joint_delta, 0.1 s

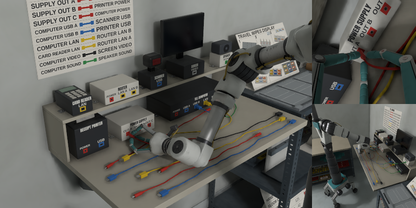R joints 59 35 -122 84 -16 -85 -41, 677 -297 876, 86 -45 -25, -22 12 -97, 15, tips 0 -15 200, 12 6 199, -12 7 199. Torso joints 482. Base. Camera 107 860 1621, 35 -84 -42, -93 -38 -1

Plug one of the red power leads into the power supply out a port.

R502503501506505503495499t500500500i500500500m500500500
